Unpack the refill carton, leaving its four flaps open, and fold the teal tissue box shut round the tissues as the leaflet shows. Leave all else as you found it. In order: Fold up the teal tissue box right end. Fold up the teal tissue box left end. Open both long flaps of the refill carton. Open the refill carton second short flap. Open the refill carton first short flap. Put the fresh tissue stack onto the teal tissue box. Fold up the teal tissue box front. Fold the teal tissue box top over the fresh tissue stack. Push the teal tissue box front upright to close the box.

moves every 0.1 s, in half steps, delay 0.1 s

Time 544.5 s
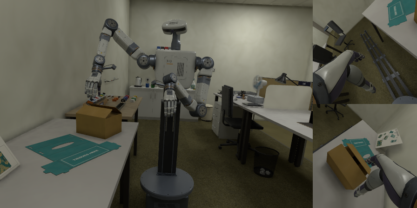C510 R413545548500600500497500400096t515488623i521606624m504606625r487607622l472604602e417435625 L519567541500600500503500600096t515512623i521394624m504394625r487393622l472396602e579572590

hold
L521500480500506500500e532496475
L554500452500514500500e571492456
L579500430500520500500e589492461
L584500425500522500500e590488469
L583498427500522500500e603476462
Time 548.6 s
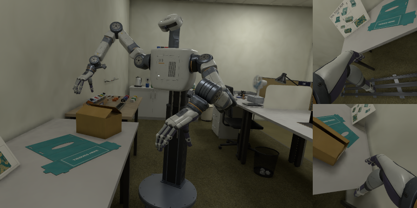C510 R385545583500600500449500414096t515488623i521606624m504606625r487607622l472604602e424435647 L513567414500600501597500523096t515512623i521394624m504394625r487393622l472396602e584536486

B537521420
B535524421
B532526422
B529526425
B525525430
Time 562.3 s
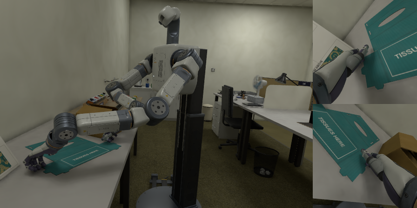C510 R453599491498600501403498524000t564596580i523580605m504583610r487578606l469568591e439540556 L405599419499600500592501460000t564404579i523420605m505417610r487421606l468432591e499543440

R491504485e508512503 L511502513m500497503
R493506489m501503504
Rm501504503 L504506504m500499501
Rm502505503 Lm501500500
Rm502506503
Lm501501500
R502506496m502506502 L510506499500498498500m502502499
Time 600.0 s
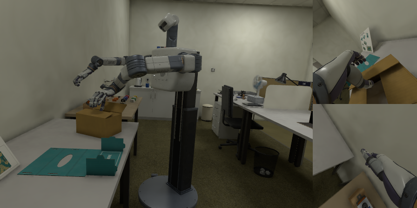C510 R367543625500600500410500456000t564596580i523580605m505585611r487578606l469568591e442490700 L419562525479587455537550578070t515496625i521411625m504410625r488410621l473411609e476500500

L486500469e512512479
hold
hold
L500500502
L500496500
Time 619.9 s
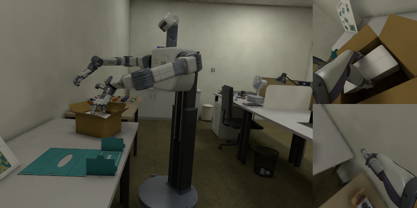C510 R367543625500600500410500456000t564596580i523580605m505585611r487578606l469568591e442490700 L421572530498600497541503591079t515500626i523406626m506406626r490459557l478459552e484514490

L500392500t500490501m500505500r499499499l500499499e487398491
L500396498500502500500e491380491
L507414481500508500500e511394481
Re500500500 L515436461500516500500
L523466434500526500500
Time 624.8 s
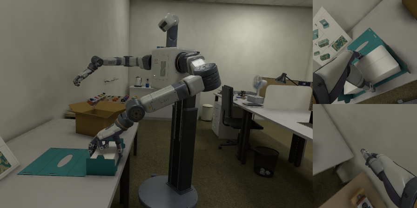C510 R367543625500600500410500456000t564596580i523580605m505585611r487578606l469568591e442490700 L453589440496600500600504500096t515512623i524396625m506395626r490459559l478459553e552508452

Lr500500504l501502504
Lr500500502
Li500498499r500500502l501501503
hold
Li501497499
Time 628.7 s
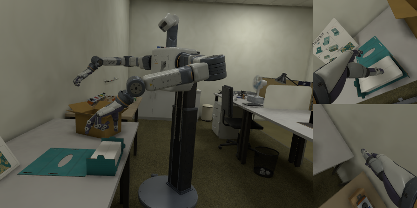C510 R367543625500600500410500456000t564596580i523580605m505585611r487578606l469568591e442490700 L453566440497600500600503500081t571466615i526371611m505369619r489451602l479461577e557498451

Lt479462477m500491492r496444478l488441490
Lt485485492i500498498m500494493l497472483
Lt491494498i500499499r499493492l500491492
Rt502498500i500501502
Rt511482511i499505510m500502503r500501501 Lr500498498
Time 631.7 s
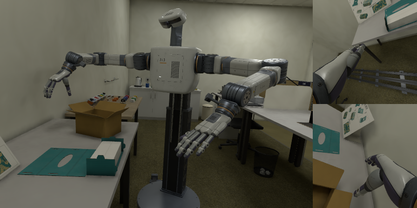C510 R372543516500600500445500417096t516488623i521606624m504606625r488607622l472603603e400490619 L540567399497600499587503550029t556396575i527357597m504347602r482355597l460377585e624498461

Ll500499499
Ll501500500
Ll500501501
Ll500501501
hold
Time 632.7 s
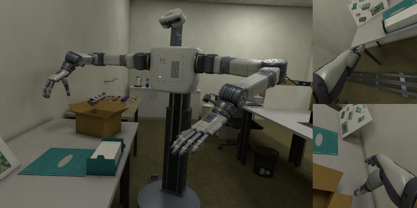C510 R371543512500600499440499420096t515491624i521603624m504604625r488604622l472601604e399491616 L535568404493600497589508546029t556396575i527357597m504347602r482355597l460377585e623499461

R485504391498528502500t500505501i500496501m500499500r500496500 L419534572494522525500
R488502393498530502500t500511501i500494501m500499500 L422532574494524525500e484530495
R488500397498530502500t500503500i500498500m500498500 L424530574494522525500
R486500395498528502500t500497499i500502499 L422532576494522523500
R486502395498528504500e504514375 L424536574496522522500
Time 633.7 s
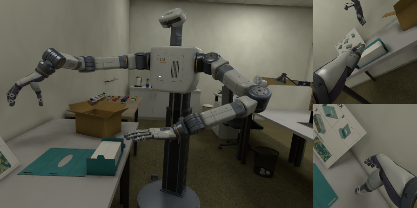C510 R364544456496600498408496461088t515495624i521598625m504598625r488599622l472599605e396501553 L491586442451587499587549505029t556396575i527357597m504347602r482355597l460377585e612529464

R495562458498512502500 L412544523
R497586486 L441528511
R502600502
R505604510 L500502500
R507604508 L504500500
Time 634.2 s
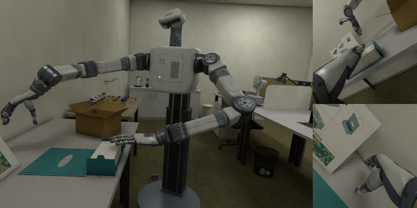C510 R363564449495600498405495469088t515495624i521598625m504598625r488599622l472599605e403508540 L476593447448585500585552501029t556396575i527357597m504347602r482355597l460377585e598542466

R504606506
R502600506e519538490
R502562504
R502520502
R502500500
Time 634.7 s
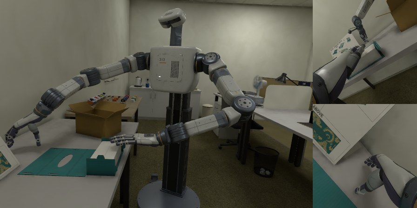C510 R364586450495600498405495469088t515495624i521598625m504598625r488599622l472599605e407518538 L477593447448585500585552501029t556396575i527357597m504347602r482355597l460377585e598542467

hold
R500504500 L500504498
R500524498 L500530498
R502544498 L500558498
R504546498 L500566500e481550538
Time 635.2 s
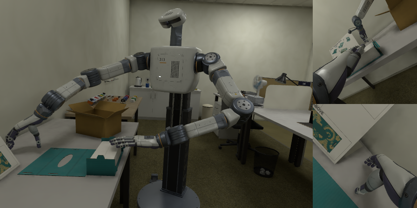C510 R365589450495600498405495468088t515495624i521598625m504598625r488599622l472599605e408519538 L477597447447585500585553500029t556396575i527357597m504347602r482355597l460377585e597545468

R502534500 L500554500e482538529
R500518500 L502536500500500500500e489522517
R500506500 Lm500503505r500503504
R508506499 Lm500504506
R514506499 Lm500504505
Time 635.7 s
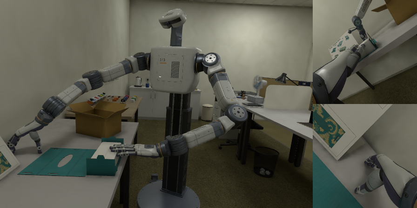C510 R366595450495600498405495469088t515495625i521598625m504598625r488599622l472599605e411523536 L477605447445583499583555500034t556396575i527353592m504343597r482351593l460377585e594554476

R518506499 Li500505506m500506507r500505506
R516506501 Li500506507m500506507r500505506
R510506499 Lm500506507r500506507
Rt501497499 Li500506507m500506508r500507508
R504508498 Lm500507508r500507508
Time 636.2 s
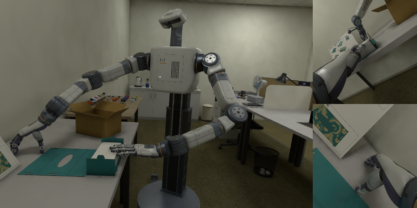C510 R369594450495600498405495469085t514499625i521598625m504598625r488599622l472599605e410523537 L477604447445583499583555500032t556396575i527354593m504344599r482353594l460377585e594554476

Rt502495499 Li501506507r501508508
Rt502494499 Li501506508m500507507r501508508
Li500507508r500508508
Rt502493499 Lm500506507
R506508498t503492499 Li500507508m500506507r500508508
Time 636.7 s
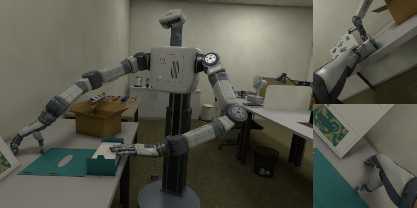C510 R369594450495600498405495469085t514499625i521598625m504598625r488599622l472599605e410523537 L476604446444583499583556500030t556396575i527355596m505346601r482355597l460377585e594554476

R508508497 Li500507507r500508508
Rt503491498 Lr501508509
Rt503490498 Li500506506r500507508
R506508498t503489497 Li500507507
Rt504488497
Lm499506505
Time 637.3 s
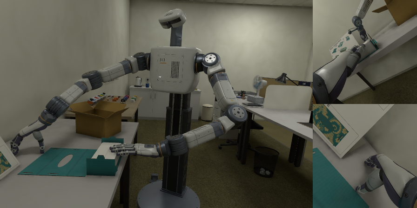C510 R369594450495600498405495469084t514499625i521598625m504598625r488599622l472599605e410523537 L476604446444583499583556500030t556396575i527356596m505347602r482355598l460377585e594554476

Rt504487498
R508506495
R508496495t503487497
R510484495
R510468495t504486496e488480505 Lm500504505r501506507
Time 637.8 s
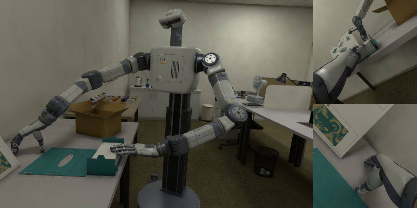C510 R369594450495600498405494469086t514497625i521598625m504598625r488599622l472599605e410523538 L476604446444583499583556500029t556396575i527357597m504348602r482356598l460377585e594554476

R512460495500502498500 Li500507507
R514452495 Lm500505506r501506506
R520446496502504496500
R526438496502506496500t505487496 Li500507508m499505506
R532434498502508494500t506487496
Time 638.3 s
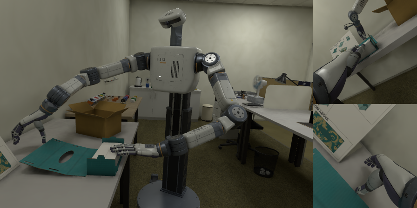C510 R371581451495600499404495471087t514497624i521598625m504598625r488599622l472599605e406517540 L477604446443582499582557500029t556396575i527357597m505347602r482355598l460377585e594554477

R542434499503508490500t506487497
R550436498503510486500t507488497e492468497 Lm499504505
R560440499504514480500 Li500507507m499504504
R566446501506514475500t506492498 Lm500506506
R572452500506514469500t503498499 Lm500509509
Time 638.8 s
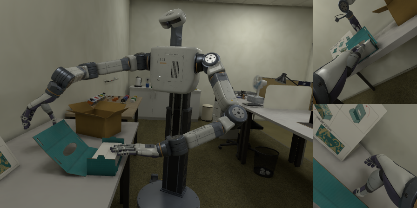C510 R383564452507600501402507480096t519488622i521598625m504598625r488599622l472599605e404510540 L477604446443582499582557500029t556396575i527357597m504347603r482356598l460377585e594554477

R574462502507514465500t502502500 Lm500504503r500505505
R579476504507512463500t501504500 Lm500503502
R578494502505510463500t500504500 Li499505505m500503502r500504504
R574524500505508461500t497503500 Lm500503502r500504503
R570548501505504461500t494502500e510526495 Lm500503501r500503503
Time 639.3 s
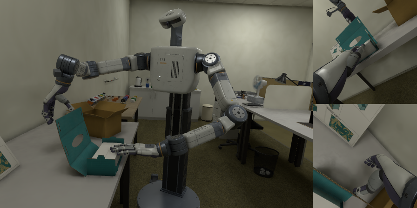C510 R405557453538592503408538492091t521493622i521598625m504598625r488599622l472599605e405509537 L477603446443582499582557500029t556396575i527358598m504348604r482357599l460377585e594554476

R566562499505502463500t494502500 Li500505505r501504504
R564564497503500466500t499501501 Li500505506m500503501r501505505
R564566499501500466500t497501501 Lm500504503r501505505
R558566501502500468500t502500501 Lm500504503r500505506
R548568504503500468500 Lr500506506
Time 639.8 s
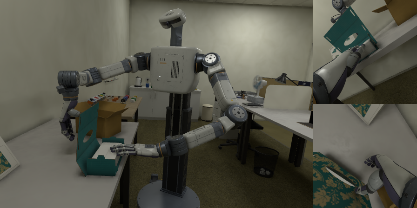C510 R424572453566575505425566494087t515496624i521598625m504598625r488599622l472599605e409519536 L477604446444583499583556500030t556396575i527355596m504347600r483355596l460377585e594554476

R539564505502500470500t504500500 Lr500506507
R542538503501500486500t502501500 Li500507507
R552510500499500508500 Lm500503503
R556488500498500526500t499501500 Lm500503504
R554482500499500534500t499500500 Li500507508m500503505
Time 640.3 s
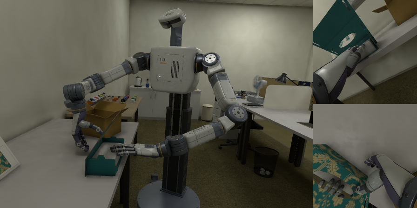C510 R437581455574568505433574495086t518498624i521598625m504598625r488599622l472599605e412527537 L477604446444583499583556500030t556396575i527356596m504347600r482355597l460377585e594554476

R552480498499500536500t498497500e504482480
R554482498499500536500t498492500 Li499508508m500504506
R546484498497500536500t499492499 Li499507507m500505506
R536488499498500530500t499496499 Li499508508
R520496498499500518500t499497500 Lm500504505
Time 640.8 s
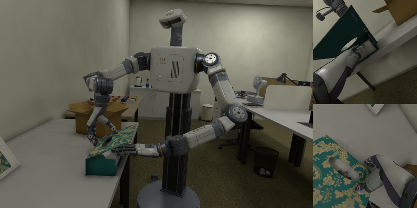C510 R449576455549587503413549494087t517497624i521598625m504598625r488599622l472599605e414524532 L477604446444583499583556500030t556396575i527356596m504347602r482355597l460377585e594554477

R510504497 Lr501506507
hold
R500504498 Li500508508r501506506
Lr500505505
Rt499500500 Lm500504504
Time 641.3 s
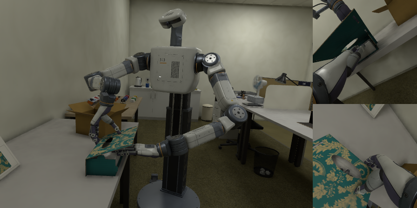C510 R451576455544590503410544494088t516495624i521598625m504598625r488599622l472599605e415523530 L477604446444583499583556500030t556396575i527356596m504347602r483355598l460377585e594554476

Lr500506506
R500506498
R500512498 Li499508508
R498514498 Lm501504504
R498514496 Li499508509
R498514496500498502500t499501500
R500514498
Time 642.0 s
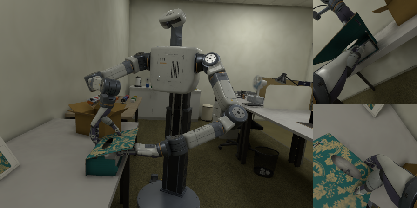C510 R451578455544590503411544494090t515494624i521599625m504598625r488599622l472599605e416524530 L477604446444583499583556500029t556396575i527356597m504347602r482355598l460377585e594554476

R498514498t500503500 Li500508508
R498514498 Li500507507
R498514496t500504501
R498514496 Li499508508
R498514496
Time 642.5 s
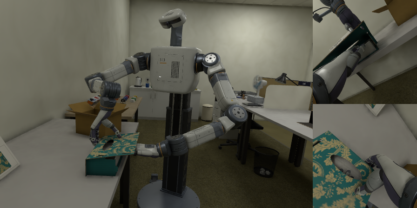C510 R451581455543590503410544493090t515494624i521599625m504598625r488599622l472599605e416526530 L477604446444583499583556500029t556396575i527356597m504347602r482355598l460377585e594554476

R498514498t500504501
hold
hold
Lm500504505r500505505
Rt500504501
L500518500501502492500m500503504
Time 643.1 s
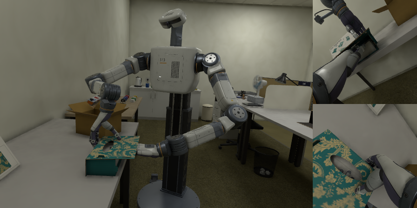C510 R451583455544590503410544493089t515495624i521599625m504598625r488599622l472599605e417526530 L477604446444583499583556500029t556396575i527357597m504347602r482355598l460377585e594554476

L500510500500502504500
L506500500501500514500
R500504498 L534498499501500512500r501504505
Rt500505501 L564498499i500504504m500499499
Rt501506501 L589502505500500494500i500504504m500498497r500498498
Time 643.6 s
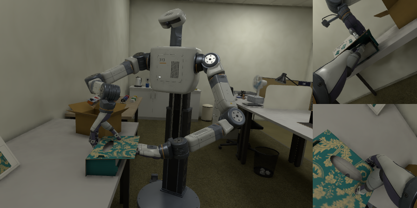C510 R450583454544590503411544493089t514494624i521599625m504598625r488599622l472599605e417526530 L479603447437577500577563500026t556396575i526361602m504350606r482359602l460377585e596559483

R500502500500500504500 L597500512501500490500i501496497m500497497r500496495e589466507
R504496500499500514500 L600492518501500488500i501494493r500496495e594452503
R508492499498500526500t502506501 L596480523501500484500r500497497
R510490501499500534500 L570456523500502476500i500500499m500499498
R512490501498500532500 L542438521500502470500i500497496
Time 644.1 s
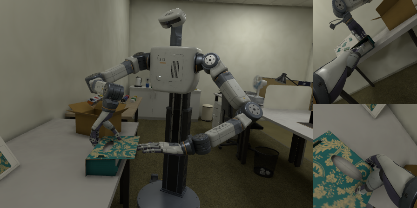C510 R451582454536593503407536492087t514496624i521599625m504598625r488599622l472599605e418525528 L504601450444583499583556500028t556396575i527359601m504346602r483356598l460377585e619549485

R508500499500500522500 L515436513502500470500
R502510500t502501500 L499448508502500472500m500499498e497410436
R500514500t502500500 L485456507502500472500m500498497e481454457
R500516500t502499500 L470464504502500468500e459490467
R502520500 L460472499501498466500m500497497
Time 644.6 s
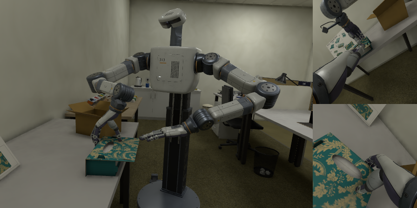C510 R452581454521598502403521492085t514498625i521599625m504598625r488599622l472599605e421525525 L509587454467594500594533499027t556396575i526359601m504349605r483355597l460377585e624525468

Rt502500500 L472486496500498478500i500501500
Li500497496m500497496
Rt503503501 L500502498m500498497
Lm500500499
Lm500501501
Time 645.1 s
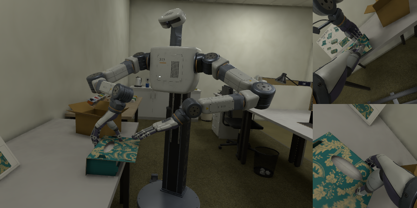C510 R451582454522597502403522492090t514493623i521599625m504598625r488599622l472599605e421525525 L504583454483598500598517500028t556396575i526360601m504346601r483355597l460377585e616525464

Rt504505502
Rt504506502 Li500501500
Rt504508502 Li501497496
L502506498
R504508500t504509502 L502526496
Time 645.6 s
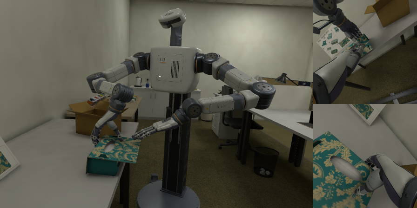C510 R451582454522597502403523492091t515492624i521599625m504598625r488599622l472599605e421525525 L504583454482598500598518500027t556396575i526361602m504347602r483355597l460377585e616525464

R502504500t504509502 L500548494502500498500
R498508500502500494500e494498504 L494558496
R494514498503500482500e487502515 L490556497i500501500
R490516499502502476500t503503500e485506519 L480552498i500497496
R490516499502502476500t503502500 L468548498
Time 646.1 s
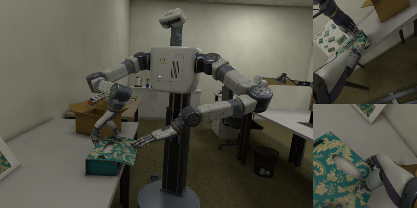C510 R452582455529596503405529492085t515498625i521599625m504598625r488599622l472599605e419525527 L503594454482598500598518500029t556396575i527360601m505345600r483355597l460377585e613530465

R492512497501500484500 L462536499m499503503
Rt502501501 L462524499i500497496m499504504
R504504500i500499501 L472516500m500504505
R510504499t501502501i500498501 L480508500i500501500m500503504
R512506499t501501500m499500501 L484502499500500498500i500497496
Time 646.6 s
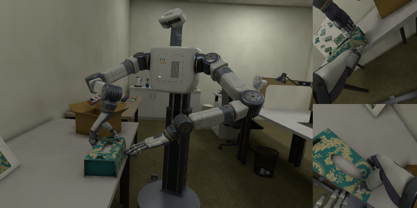C510 R450584454540592503409540493087t517497625i521600625m504599625r488599622l472599605e417526529 L495601454482598500598518500028t556396575i526359600m504347602r483355597l460377585e605535464

R512508499i499496501m499499501 L484500499
R512508499t499500500m500497500r500494500l500496502 L482502499
Rt499504501i500493502m500495500 L482504499
Rr500499500 Li500501500
R510508501r500498500 L490502501i501497496
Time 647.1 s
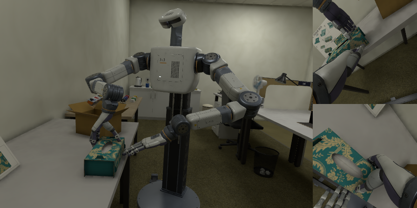C510 R451584454540592503408540493088t516498625i520602625m504601625r487597621l472596607e418526529 L493601453481598500598519501025t556396575i526359600m505353609r483355597l460377585e603536464

Lm499494494
Lm500492492
Lm500491491
Lm500490490
Li500501500m500489488
R506506500t499500500i500496501m500498501r500501501l500502499 L500498500m500488487
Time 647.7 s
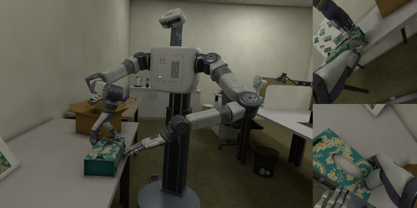C510 R451583454540592503408540493087t516498626i521602625m504600625r487598621l472595607e418526529 L493602454482598500598518501024t556396575i527359600m504354610r483355597l460377585e603537464

R504504500t499494499i500501500m500503501r500505501l500506497 L506496500i500497496m499488486
R500502500t500490497i500504499m500505500r500508500l500509496 L512496499m500488486
R498500502t500491497m501505499r500507500 L520492500m500490487
R494496500t500494498i501502499m501504499 L544482501m500492488
R490490501t500498500i500501500m500501500l500502499 L568468497m500500499
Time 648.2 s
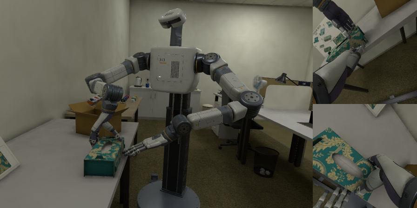C510 R451584454540592503409540493096t515490623i521605624m504605625r487605622l472603603e417526529 L495601454483599500599517500030t556396575i526360601m504341596r483355597l460377585e605536464

R488472499 L569450487m500503504
R488448499500500504500 L554438476m500504505
R492424499501500508500 L542432469
R498406500499500512500e493452483 L539426463
R504398502499500514500e490432479 L537426463m500499498
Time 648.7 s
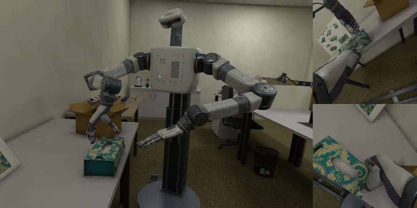C510 R448573454537593503408538493096t515488623i521606624m504606625r487607622l472605602e415521529 L511588449483598500598517500028t556396575i526360601m504347603r483355597l460377585e620525466

R506404502499500514500e492420477 L535432465m500499498
R504440500e495440484 L522458478m500499498
R502478500e499474492 Lm500497497
R498500500e500500500 L498500500
R498502498500500500500
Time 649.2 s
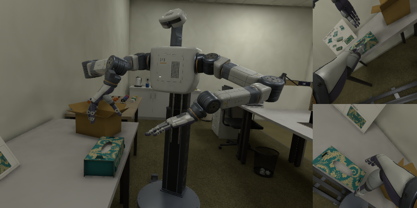C510 R449555455529596502405529493096t515488623i521606624m504606625r487607622l472605602e414507525 L518575442483599500599517500027t556396575i526360601m504349605r483355597l460377585e625517466

hold
Lm500498497
hold
hold
Lm500499498
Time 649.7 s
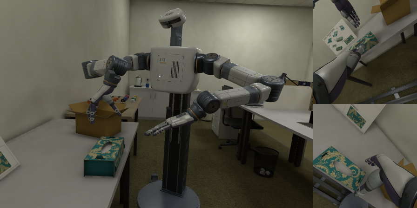C510 R449555454529596502405529493096t515488623i521606624m504606625r487607622l472605602e414507525 L517574443483599500599517500027t556396575i526360601m504348604r483355597l460377585e625517466

Lm500498497
hold
Lm500497496
hold
hold
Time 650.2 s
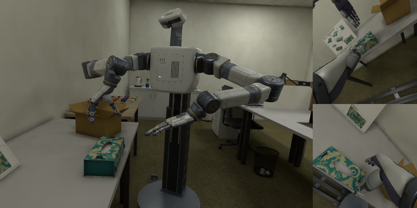C510 R449555454529596502405529493096t515488623i521606624m504606625r487607622l472605602e414507525 L517575443483599500599517500027t556396575i526360601m504349605r483355597l460377585e625517466

hold
hold
hold
hold
hold
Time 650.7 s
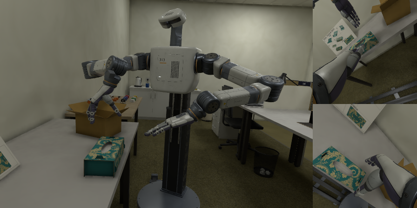C510 R448555454529596502405529493096t515488623i521606624m504606625r487607622l472605602e414507525 L517575443483599500599517500027t556396575i526360601m504349605r483355597l460377585e625517466

done
